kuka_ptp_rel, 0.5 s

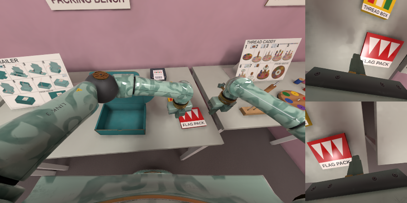R joints 43 58 -48 102 101 -105 60, 440 -341 866, 0 7 -100, 12 -99 -7, 0. L joints 85 -12 -105 69 107 -82 114, 417 -139 867, 1 -9 -100, 13 -99 9, 0. Torso joints 347. Base. Head 0 53. Camera 137 -1 1375, 60 0 -80, 0 -100 0

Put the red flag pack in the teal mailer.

R: PTP_REL {A1 -0.03, A2 -0.29, A3 -0.17, A4 -0.39, A5 -0.12, A6 0.11, A7 -0.12}
R: GRIP(0.5)
L: PTP_REL {A1 -0.43, A2 -0.32, A3 -0.14, A4 -0.60, A5 -0.29, A6 0.23, A7 -0.26}
L: GRIP(0.5)
